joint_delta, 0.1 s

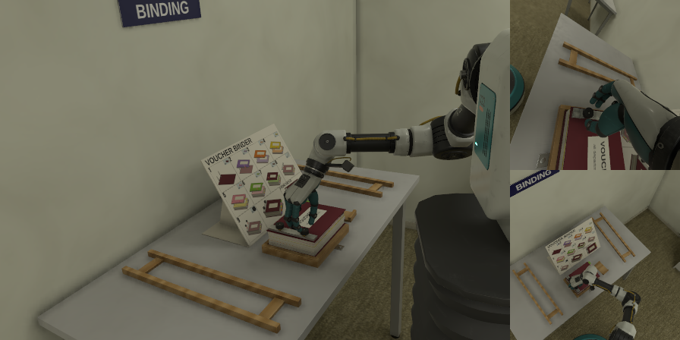R joints -3 53 98 78 -65 -46, 401 -407 112, 0 0 -100, 68 74 -1, 33, tips 15 23 124, 24 71 125, 6 71 125, -10 40 66, -21 39 60. Torso joints 434. Base. Camera 235 659 696, 25 -90 -36, -97 -23 -9

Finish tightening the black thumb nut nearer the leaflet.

R581471437511411417501t500500500i500500500m499500500r500500499l500500500 B500500500
